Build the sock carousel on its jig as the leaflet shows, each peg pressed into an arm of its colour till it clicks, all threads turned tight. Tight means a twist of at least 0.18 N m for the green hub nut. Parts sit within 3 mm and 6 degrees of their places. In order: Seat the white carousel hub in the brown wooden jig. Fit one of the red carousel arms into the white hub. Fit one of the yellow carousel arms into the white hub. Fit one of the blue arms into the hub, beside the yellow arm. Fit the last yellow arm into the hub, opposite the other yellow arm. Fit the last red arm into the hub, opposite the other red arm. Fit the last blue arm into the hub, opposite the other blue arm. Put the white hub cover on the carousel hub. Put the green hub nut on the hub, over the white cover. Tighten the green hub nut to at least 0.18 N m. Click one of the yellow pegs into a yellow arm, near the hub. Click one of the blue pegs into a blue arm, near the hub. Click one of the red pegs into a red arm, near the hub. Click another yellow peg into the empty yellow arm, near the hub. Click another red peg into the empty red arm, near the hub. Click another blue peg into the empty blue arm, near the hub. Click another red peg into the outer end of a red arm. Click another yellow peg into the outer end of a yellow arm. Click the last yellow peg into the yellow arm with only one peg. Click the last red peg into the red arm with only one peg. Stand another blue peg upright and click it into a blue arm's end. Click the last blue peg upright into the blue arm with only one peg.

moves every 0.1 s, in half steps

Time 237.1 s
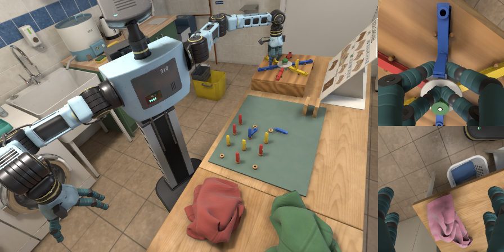C543 R399631314500600500581500559112t519434631i519566631m481566631r481434631e344599361 L598660535500600494500506600005t518510629i519489630m481496630r481505630e523599535

hold
L503516501
Lt501475484i500539470
hold
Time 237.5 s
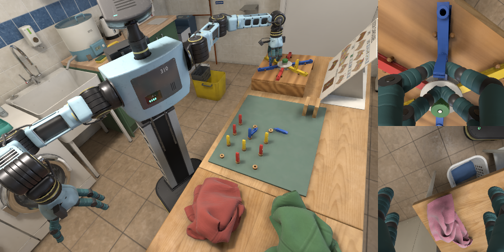C543 R399631314500600500581500559112t519434631i519566631m481566631r481434631e344599361 L599661535500600494500506600004t519510628i519489630m481496630r481505630e523599534

hold
hold
L501506502
L501500502
L502496504
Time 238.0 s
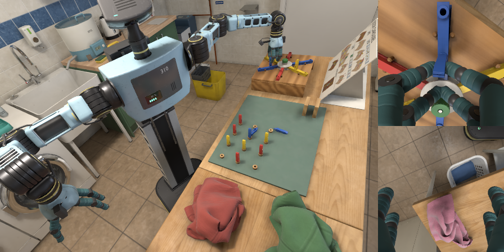C543 R399631314500600500581500559112t519434631i519566631m481566631r481434631e344599361 L599661535500600494500506600005t519510628i519489630m481496630r481505630e523599534

L501492502
hold
hold
hold
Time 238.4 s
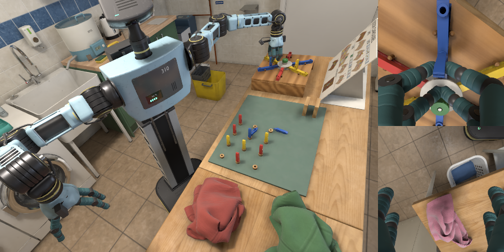C543 R400631314500600500581500559112t519434631i519566631m481566631r481434631e344599361 L599660535500600494500506600005t519510628i519489630m481496630r481505630e523599535

hold
L498498501
hold
L498500501t500487494i500523488m500523486r500477486
L498502501t499500500i500501500m500499500r500499500
L498504501t500502500i500498500m500498500r500502500
Lt500504500i500496500m500496500r500504500
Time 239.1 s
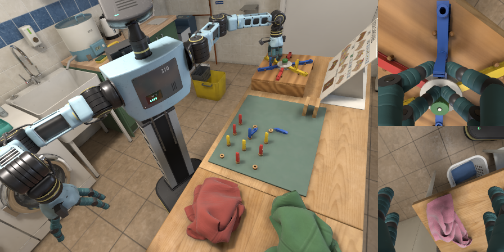C543 R400631314500600500581500559112t519434631i519566631m481566631r481434631e344599361 L599661535500600494500506600009t519512629i519487631m481493631r481507631e523599535

Lt500506500i500495499m500490499r500511499
Lt500508502i500494500m500489500r500510500
L498486501t500504502i500497500r500508500
L498466501t500501501e498498501
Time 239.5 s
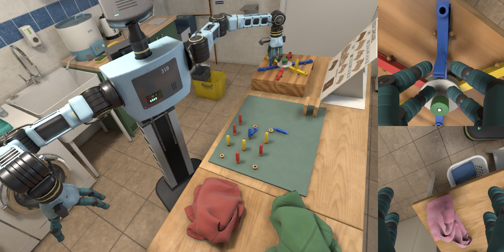C543 R400631314500600500581500559112t519434631i519566631m481566631r481434631e344599361 L599660535500600494500506600022t519519630i519481631m481483631r481517631e523599535

L497444497e497492503
L496426491500504500500t500499500e497488499
L488432473500510500500t500500501
L477452445502520499500
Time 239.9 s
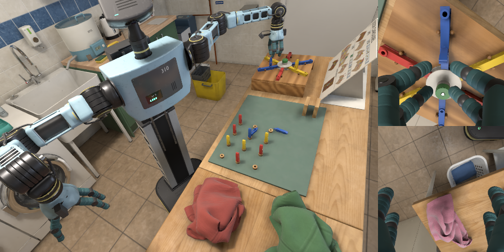C543 R400631314500600500581500559112t519434631i519566631m481566631r481434631e344599361 L598650533500600494502506600021t519518631i519481631m481482631r481518631e522597535

L464478411501532497500
L449498385501544497500e468502512
L440510365499552498500e474506510
L433518355500556500500e484510507
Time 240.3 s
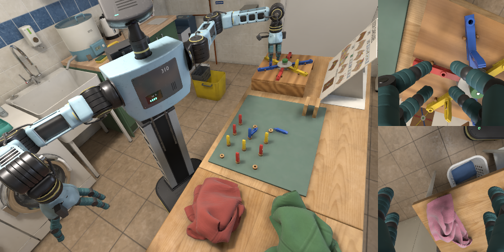C543 R400631314500600500581500559112t519434631i519566631m481566631r481434631e344599361 L591648516501600495524504597021t519519631i519481631m481482631r481518631e517596537

L433520353500558500500e495508502
L433520353499558498500
L431520354499558498500
L426522353500558500500e534504489
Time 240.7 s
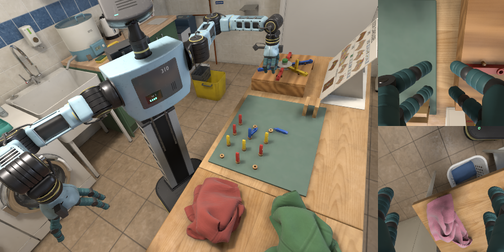C543 R400631314500600500581500559112t519434631i519566631m481566631r481434631e344599361 L580651491501600497555502583021t519519631i519481631m481482631r481518631e517597537

L424522354498558501500
L424522354498558501500
L425520356498558501500
L423520357500558500500
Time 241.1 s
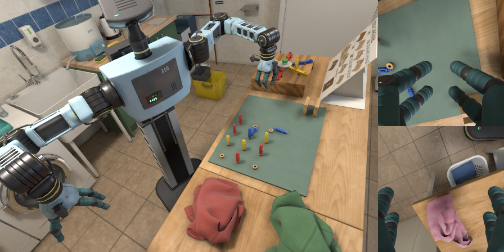C543 R400631314500600500581500559112t519434631i519566631m481566631r481434631e344599361 L568655466501600497580501560021t519519631i519481631m481482631r481518631e527597533

L420520359500556500500e600504434
L418522359500556500500e607508416
L418522359498558501500e608512395
L416520360498558501500
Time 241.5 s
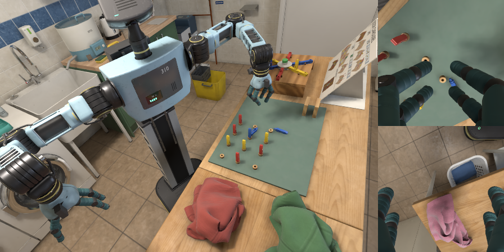C543 R400631314500600500581500559112t519434631i519566631m481566631r481434631e344599361 L554658442501600499595500531021t519519631i519481631m481482631r481518631e545597519

L414520361500558500500
L413520364500558500500
L413520364500558500500e566514331
L412520365498558501500e544510323
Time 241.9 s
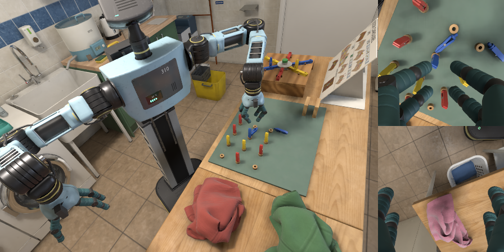C543 R400631314500600500581500559112t519434631i519566631m481566631r481434631e344599361 L540662419500600500600500497021t519519631i519481631m481482631r481518631e560600493

L410520365498556501500
L408520366498556501500
L411520373498554501500
L420520387498550501500
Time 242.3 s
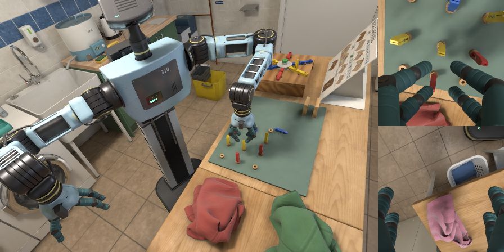C543 R400631314500600500581500559112t519434631i519566631m481566631r481434631e344600361 L527665399500600501595500469021t519519631i519481631m481482631r481518631e562602462

L436526413498538501500
L458534447497524499500
L478534475497512499500
L492522493
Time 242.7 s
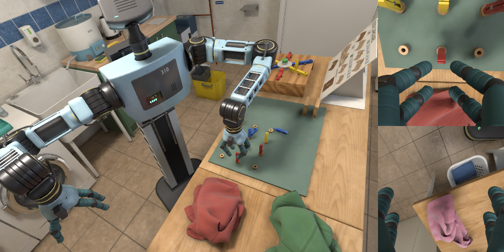C543 R399631314500600500581500559112t519434631i519566631m481566631r481434631e344600361 L517671384500600501586500449021t519519631i519481631m481482631r481518631e558605448

hold
L498502501498502501500
hold
hold
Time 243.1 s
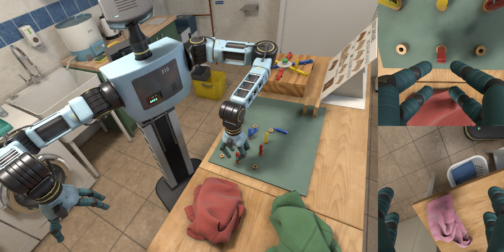C543 R400631314500600500581500559112t519434631i519566631m481566631r481434631e344600361 L517672384500600500586500448021t519519631i519481631m481482631r481518631e558606447

L501518502
L502534504500502500500t500494500i500504501m500505500r500496500
L502546504
L501544502t500494500i500504500m500505500r500496500
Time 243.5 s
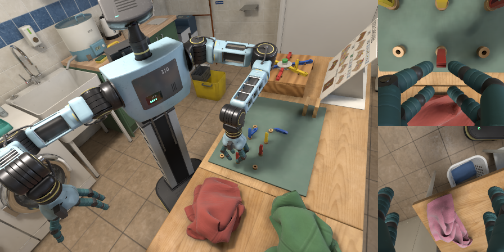C543 R400631314500600500581500559112t519434631i519566631m481566631r481434631e344600361 L517675384500600500585500448017t519516631i519483631m481484631r481517631e557608447

L499530503t500494500i500505500m500505500r500496500
L499514503t500494500i500505500m500505500r500496500
L499504503498500501500t500499499i500501500m500505500r500496500
Li500500499m500505500r500496500
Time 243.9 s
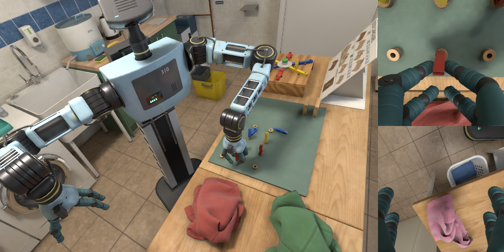C543 R400631314500600500581500559112t519434631i519566631m481566631r481434631e344600361 L516680383500600500585500447009t519510632i519485632m481490631r481511631e557609446

Lm500505500r500496500
Lm500504500r500496500
Lr500496500
Lt500496498i500508497m500508496r500493497
Lt500484492i500525488m500524485r500477486
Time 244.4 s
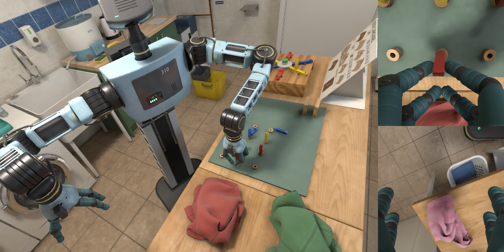C543 R400631314500600500581500559112t519434631i519566631m481566631r481434631e344600361 L516680383500600500585500447009t519511631i519485631m481494631r481507631e557610447

Lt500475485i500538475m500536471r500465473
L502498505t500473482i500540470m500539466r500462467
Lt500474483r500463468
Lm500538467r500463469
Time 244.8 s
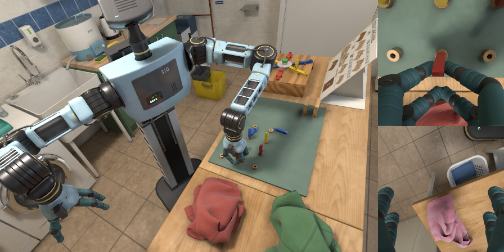C543 R400631314500600500581500559112t519434631i519566631m481566631r481434631e344600361 L517680384500600500585500447005t519509629i519487630m481496630r481505630e557610447

Lt500475484
hold
hold
L501478502
L502454505
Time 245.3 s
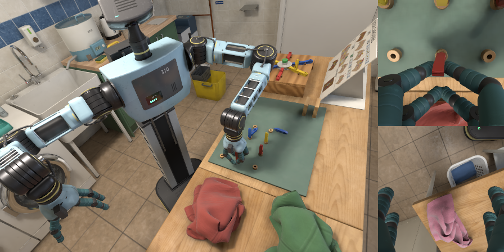C543 R400631314500600500581500559112t519434631i519566631m481566631r481434631e344600361 L517680384500600500585500447005t519509629i519488630m481496630r481505630e557609447

L513426523
L527408545
L541404571e525452579
L556412593e526456609
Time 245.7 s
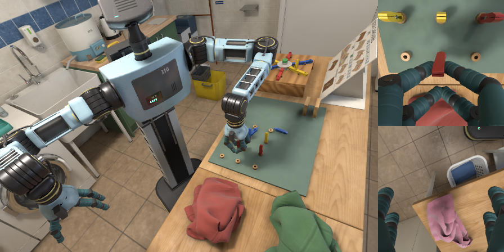C543 R400631314500600500581500559112t519434631i519566631m481566631r481434631e344600361 L520666389500600499585499447005t519509629i519488630m481496630r481505630e561603455

L570438613e520464634
L579464629
L583480638
L583488642
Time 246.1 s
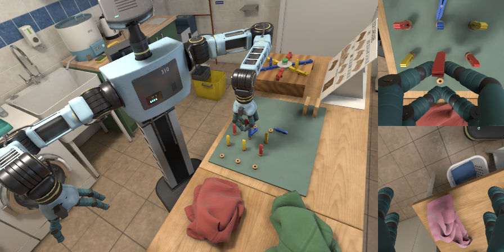C543 R400631314500600500581500559112t519434631i519566631m481566631r481434631e344600361 L533657410500600499585499447005t519509629i519488630m481496630r481505630e562599481

L583490642
L583492642
L585492642
L585492642
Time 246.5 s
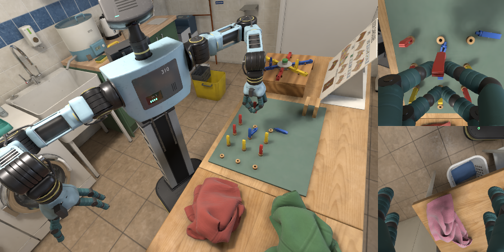C543 R400631314500600500581500559112t519434631i519566631m481566631r481434631e344600361 L546656430500600499585500447005t519509629i519488630m481496630r481505630e551598510

L586490643
L586490643
L586492643e405498576
L586492643e415500559
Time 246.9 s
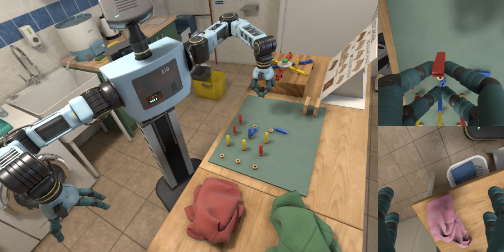C543 R400631314500600500581500559112t519434631i519566631m481566631r481434631e344600361 L562654457499600499585500447005t519509629i519488630m481496630r481505630e534597528

L584492644e426504545
L584492644t499476486i500540469e440502532
L583492642e455502521
L586490643e471500513
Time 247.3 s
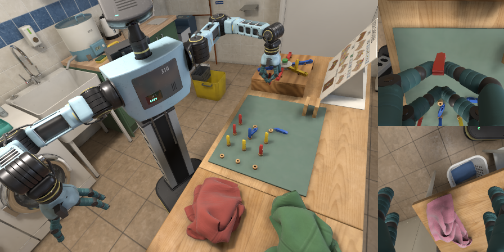C543 R400631314500600500581500559112t519434631i519566631m481566631r481434631e344599361 L577653480499600499585500447005t519508629i519487630m481496630r481505630e523598535

L586492643e485498507
L585496642e498498501
L575500631e507498497
L566506615e515500493
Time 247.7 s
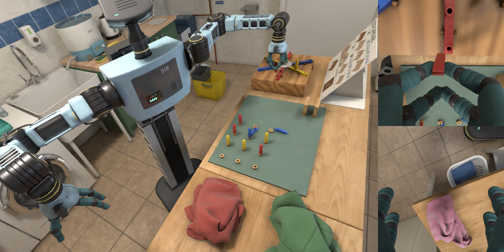C543 R400631314500600500581500559112t519434631i519566631m481566631r481434631e344599361 L591652504499600499585500447005t518508629i519487630m481496630r481505630e522598535

L546516582
L528526551
L513524525
hold
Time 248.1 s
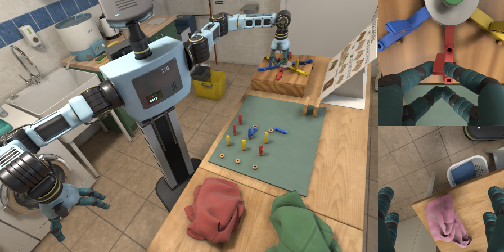C543 R400631314500600500581500559112t519434631i519566631m481566631r481434631e344599361 L597655515499600499585500447005t518508629i519487630m481496630r481505630e524598534

hold
hold
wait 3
L497500499
hold
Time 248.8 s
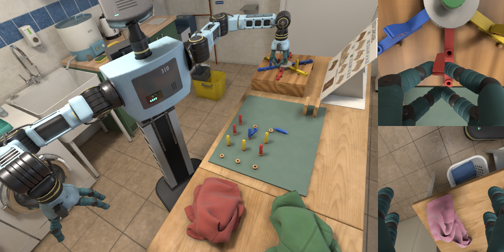C543 R400631314500600500581500559112t519434631i519566631m481566631r481434631e344599361 L598656515500600500585500447005t518508629i519487630m481496630r481505630e524598534

hold
hold
L505502496504498500500
L511504491508496503500
